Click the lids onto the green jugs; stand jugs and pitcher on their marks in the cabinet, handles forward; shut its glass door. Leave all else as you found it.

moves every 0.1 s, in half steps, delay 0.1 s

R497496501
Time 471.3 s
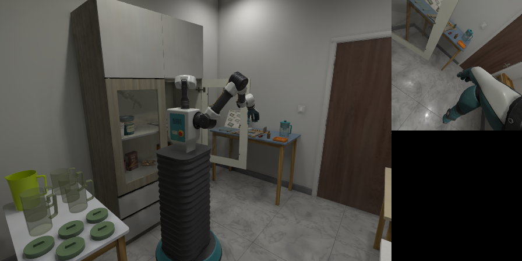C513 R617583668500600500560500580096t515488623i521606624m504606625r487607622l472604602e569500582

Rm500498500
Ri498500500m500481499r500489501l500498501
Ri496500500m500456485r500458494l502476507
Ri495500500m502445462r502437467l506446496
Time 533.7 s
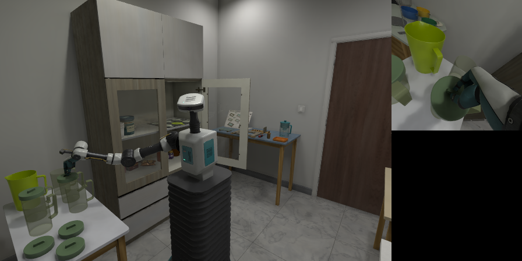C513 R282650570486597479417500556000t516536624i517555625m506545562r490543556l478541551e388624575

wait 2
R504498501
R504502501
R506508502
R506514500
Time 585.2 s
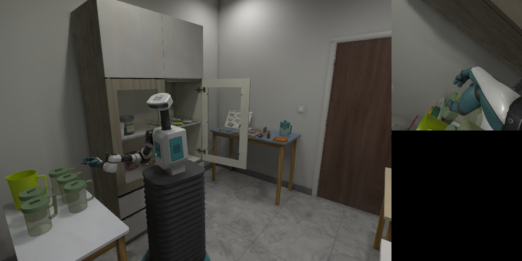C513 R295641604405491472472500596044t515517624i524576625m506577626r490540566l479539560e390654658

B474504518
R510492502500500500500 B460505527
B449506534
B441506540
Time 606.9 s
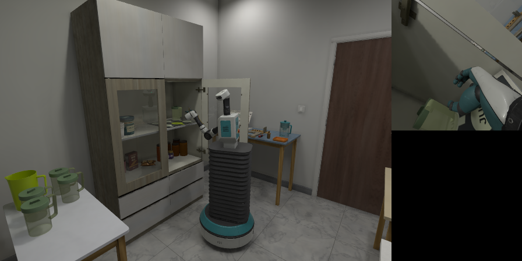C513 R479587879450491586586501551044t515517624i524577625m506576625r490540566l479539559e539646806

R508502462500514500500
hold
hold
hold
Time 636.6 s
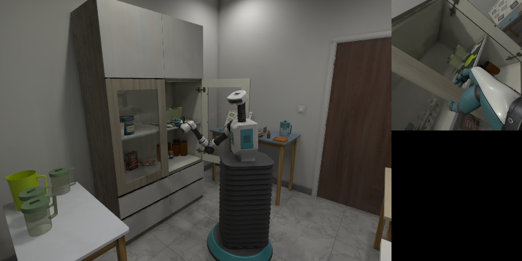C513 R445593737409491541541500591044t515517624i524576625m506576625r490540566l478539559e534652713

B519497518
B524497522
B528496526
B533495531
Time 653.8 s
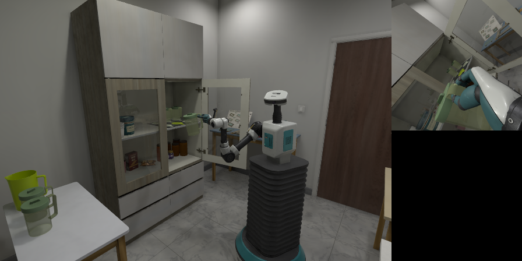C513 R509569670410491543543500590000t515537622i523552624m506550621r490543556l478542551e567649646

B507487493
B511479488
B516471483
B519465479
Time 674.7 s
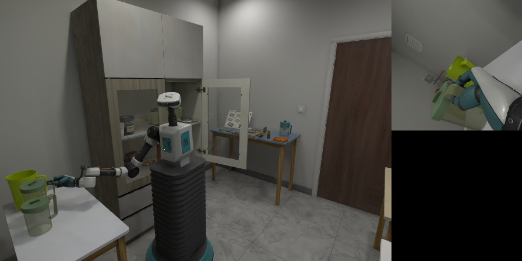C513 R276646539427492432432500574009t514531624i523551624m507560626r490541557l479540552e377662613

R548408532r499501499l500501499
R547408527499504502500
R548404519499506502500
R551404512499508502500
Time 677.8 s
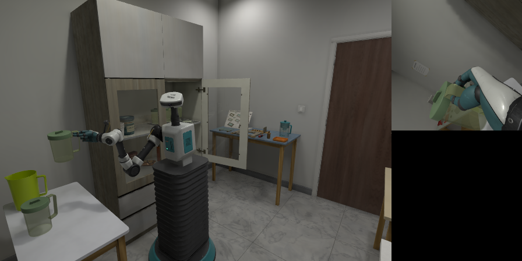C513 R315578560414491450450500587009t514531624i523551624m507560626r490542556l478542551e385653599

B456516464
B451518459
R508494501 B448519456
B443521452
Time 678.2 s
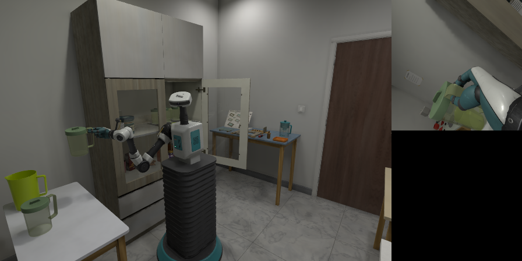C513 R326578586409491459459500591009t514531624i523551624m507560626r490542556l478542551e401653617

B439523449
B436524446
B433525444
B432526443
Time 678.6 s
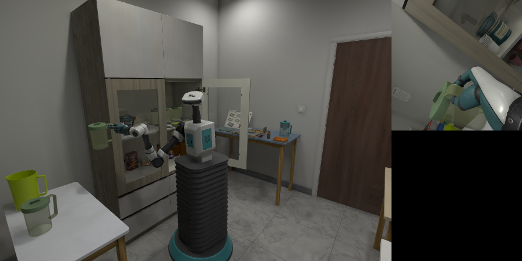C513 R347578620404491473473500596009t514531624i523551624m507560626r490542556l478542551e425653640

B430527442
B430527441
B430526441
B430526441
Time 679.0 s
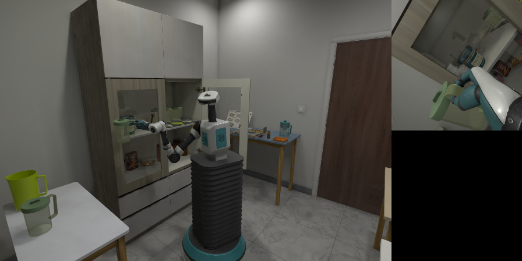C513 R378578655401491490490500599009t514531624i523551624m507560626r490542556l478542551e458653662

B432526443
B433526444
B436524446
B440522449
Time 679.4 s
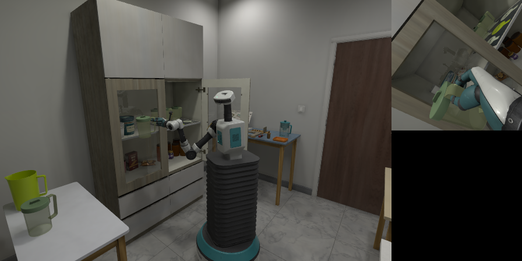C513 R414578685401491507507500600009t514531624i523551624m507560626r490542556l478542551e494653678

B443521452
B447520456
B450518459
B456516463
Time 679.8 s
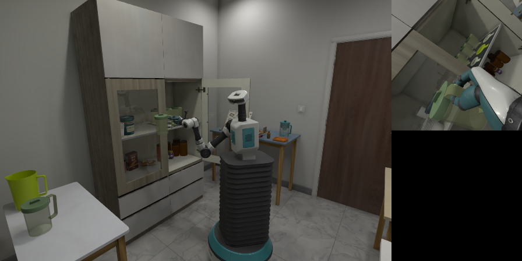C513 R447578705403491521521500598009t514531624i523551624m507560626r490542556l478542551e526653686

B462514468
B467512473
B473509478
B480507483
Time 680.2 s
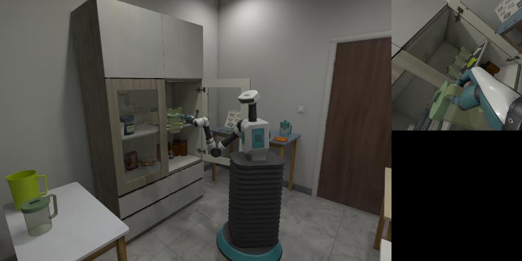C513 R472578715405491530530500595009t514531624i523551624m507560626r490542556l478542551e548653690

B487504488
B493502494
B499498494
B504491486
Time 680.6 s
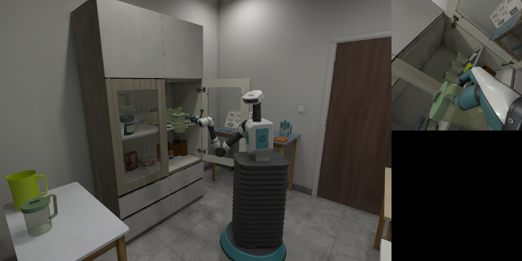C513 R482578719406491534534500594009t514531624i523551624m507560626r490542556l478542551e557653691

B508480471
B510471456
B513463445
B515457435
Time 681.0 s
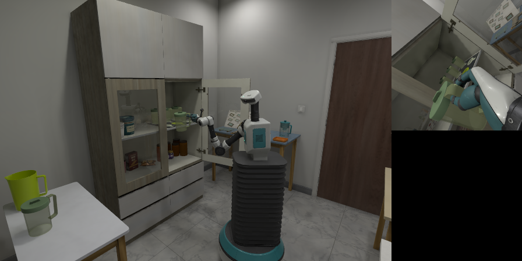C513 R485578735409491541541500591009t514531624i523551624m507560626r490542556l478542551e558653703

B516451428
B516449424
B516450425
B516452427
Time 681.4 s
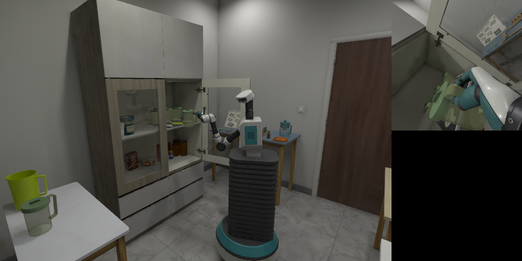C513 R502578782419492558558500581009t514531624i523551624m507560626r490542556l478542551e568653734

B515456433
B513463443
B510471455
B507480468
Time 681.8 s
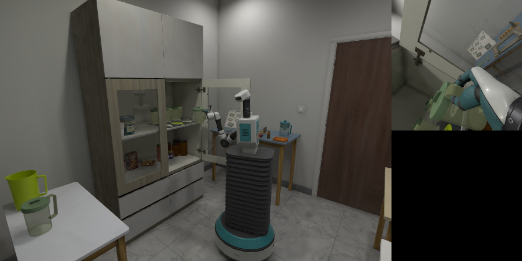C513 R528578822432492573573501568009t514531624i523551624m507560626r490542556l478542551e582653761

B504489483
hold
hold
hold
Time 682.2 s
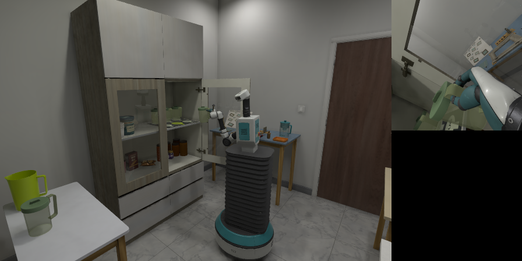C513 R538578832437491577577500564009t514531624i523551624m507560626r490542556l478542551e587653768

hold
hold
hold
hold
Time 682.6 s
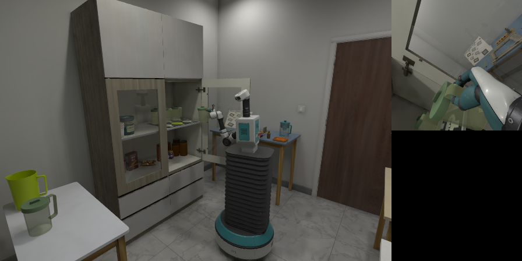C513 R537578832437491577577500564009t514531624i523551624m507560626r490542556l478542551e588653769

hold
hold
hold
R486496509
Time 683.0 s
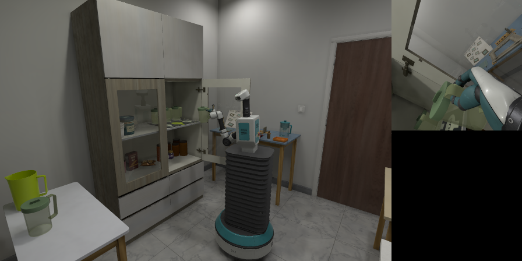C513 R537578832437491577577500564009t514531624i523551624m507560626r490542556l478542551e588653769

R467496524499498502500
R445494541499496504500
R433492551498496506500
R423492558498496506500
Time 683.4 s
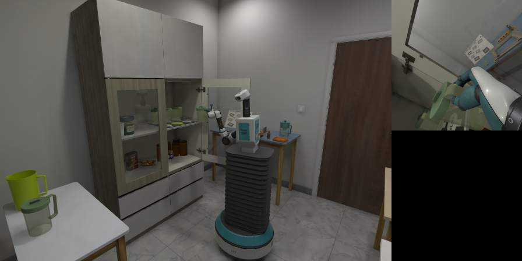C513 R531578837436491576576502565009t514531624i523551624m507560626r490542556l478542551e585650771

R423494560498496506500
R420494561498494506500
R421492564498494506500
R427494566498496506500
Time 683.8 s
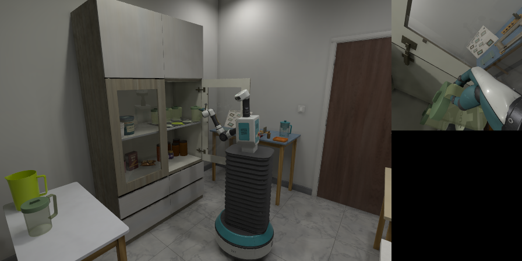C513 R514577850434491575574506566009t514531624i523551624m507560626r490542556l478542551e579639775

R432498570499496504500
R439502568
R446502565
R454502551
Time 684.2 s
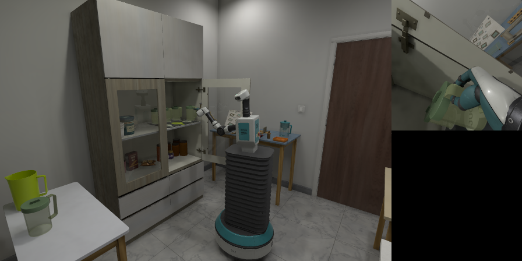C513 R500578865433490573573509568009t514531624i523551624m507560626r490542556l478542551e573624779

R460500540
R466502532
R474506522
R485514511
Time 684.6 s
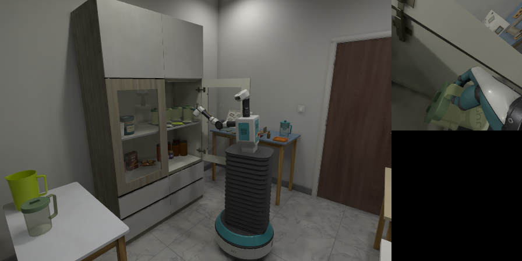C513 R491579876433490573573509568009t514531624i523551624m507560626r490542556l478542551e569608781

R495520502
R501518496
R502510494
hold
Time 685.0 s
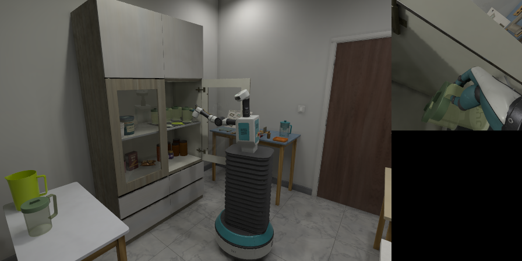C513 R488584878432490573573509568009t514532624i523551624m507560626r490542556l478542551e567602781

hold
Rm498489495r500501500
Rt502513495i499499499m499493496r500500501l500500501
Rt502502498i501510501m499503498r500498503l501499503
Rt501490500i501518501m500512499r500499505l501498507
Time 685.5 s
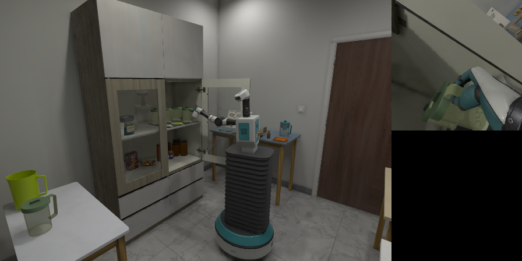C513 R489584878432490573573509568009t514532624i523552624m507560626r490543556l478542551e567601781

Rt501487501i501519501m500513500r500499508l500498505
Rt500487501i500514500m500511500r500499506
Rt500494500i500507500m499504500r500499504l500500502
Rt500498500
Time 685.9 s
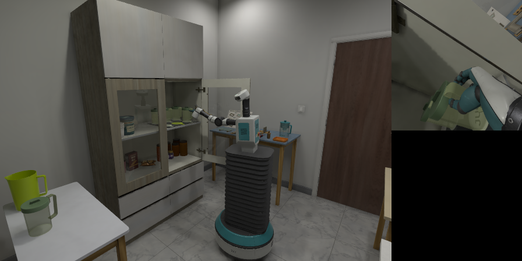C513 R488584878432490573572509568037t515521624i524572625m507573625r490540564l478539557e567602781

Rt500499500i500502500m500501500l501500502
R511494487t500498500i500502500m500502500
R522494476
R532496468
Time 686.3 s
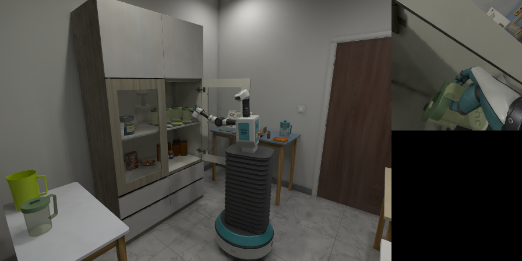C513 R489584877432490573573509568042t515518624i524575625m506575625r490540566l479539559e568604781

R540492458
R548492450
R556494440
R562498436
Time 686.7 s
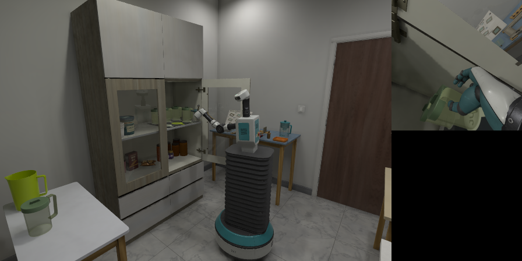C513 R496584870432490573572509568044t515517624i524576625m506576625r490540566l479539559e572623780

R569518435504500501500
R573538434506498500500
R572558438509496499500
R568564443511496500500
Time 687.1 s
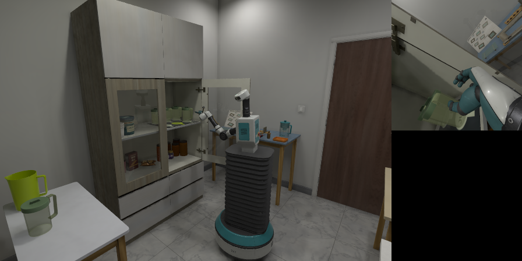C513 R510588857432489572572508569044t515517624i524576625m506576625r490540566l479539559e582641777

R564568446511496500500
R560562451511498500500
R548548461509498499500
R530530473506498500500
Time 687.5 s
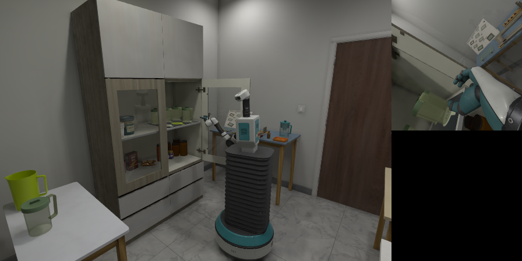C513 R524602846430485569570502572044t515517624i524576625m506576625r490540566l479539559e599659771

R515514484
R505502493
hold
hold
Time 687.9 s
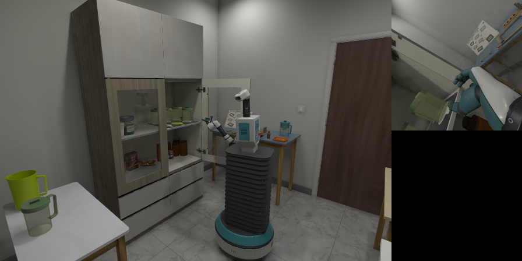C513 R528606842429483568569500572044t515517624i524576625m506576625r490540566l479539559e605663769

hold
hold
R501496498
hold
R501496498
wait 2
B501502503
B504510512
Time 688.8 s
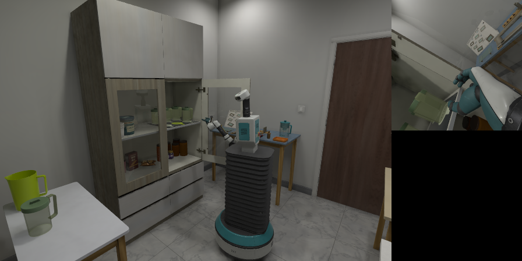C513 R528606843429483568569500572044t515517624i524576625m506576625r490540566l479539559e605663769

B508521526
B513532540
B517541552
B519549562
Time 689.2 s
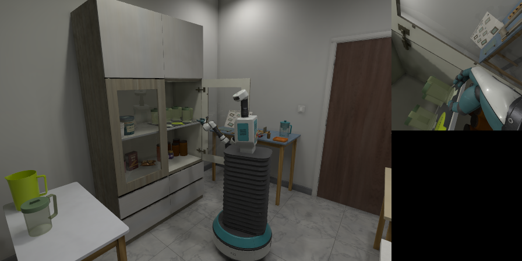C513 R507606828423483562563500578044t515517624i524576625m506576625r490540566l479539559e592663762

B520556570
B522561576
B522562577
B522561576
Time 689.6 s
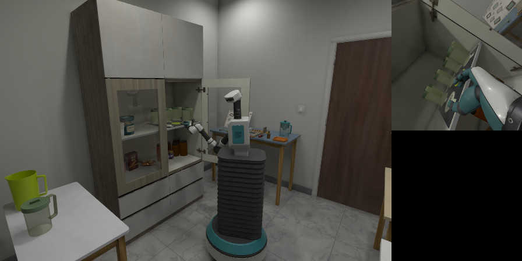C513 R460606785412483545545500589044t515517624i524576625m506576625r490540566l479539559e560663740

B521560575
B520555569
B518548561
B515539550
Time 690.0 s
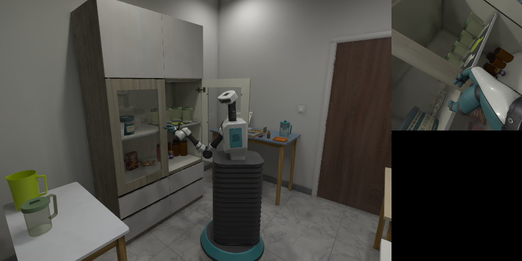C513 R425606733405483525526500597044t515517624i524576625m506576625r490540566l479539559e531663710

B511529538
B507518524
B504508510
B503501503
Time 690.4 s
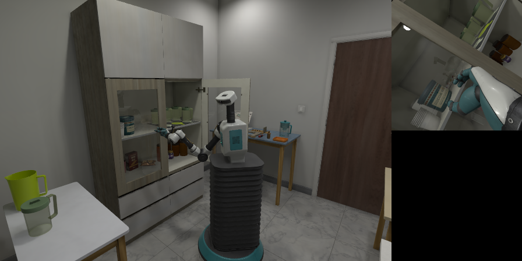C513 R412606706403483516516500599044t515517624i524576625m506576625r490540566l479539559e518663691

B506498504
B511497509
B517497513
B522497517
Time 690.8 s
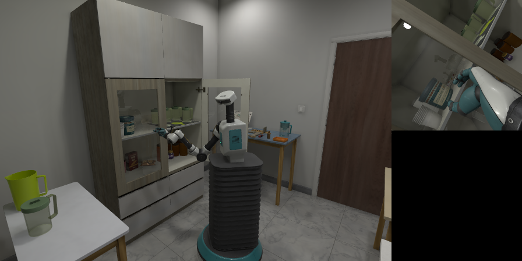C513 R408606705402483514514500599044t515517624i524576625m506576625r490540566l479539559e514663690

B526497521
B530496525
B534496528
B537495531
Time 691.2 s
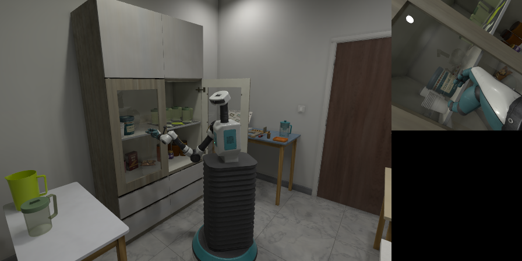C513 R392606694402483508508500600044t515517624i524576625m506576625r490540566l479539559e500663686

B540495534
B543494536
B547494539
B548494540
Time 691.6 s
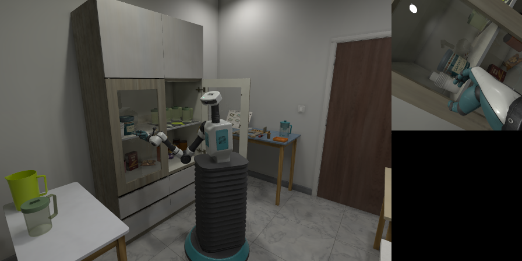C513 R368606676402483498498500600044t515517624i524576625m506576625r490540566l479539559e478663680

B550494541
B551493542
B553493544
R503496499 B553494544
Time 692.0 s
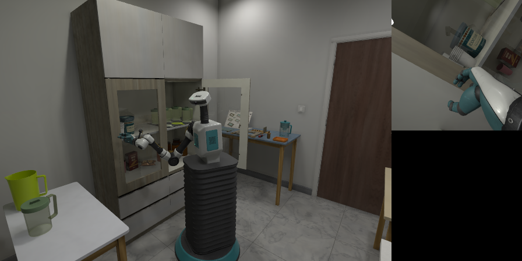C513 R343606651402483486486500599044t515517624i524576625m506576625r490540566l479539559e451663668

B554494544
B553494543
B552493543
B550493542
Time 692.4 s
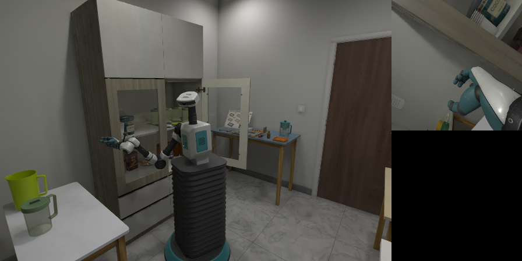C513 R319606622405483473473500596044t515517624i524576625m506576625r490540566l479539559e425663653

B548494540
B546494538
B544494536
B540495533
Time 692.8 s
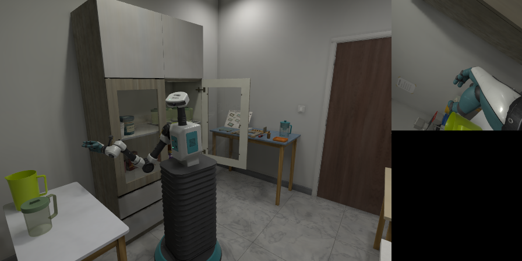C513 R302606593409483463462500592044t515517624i524576625m506576625r490540566l479539559e402663636

B536495530
B533495528
B529496524
B526497521
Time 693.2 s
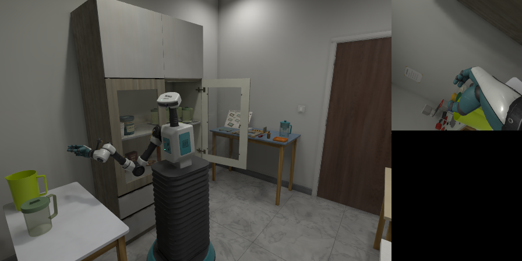C513 R291606570412483455454500589044t515517624i524576625m506576625r490540566l479539559e387663621

B520497517
B516497513
B511498509
B506499505
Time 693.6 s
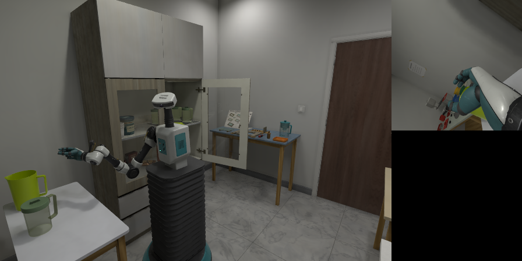C513 R285606557415483451450500587044t515517624i524576625m506576625r490540566l479539559e378663612

hold
hold
hold
hold
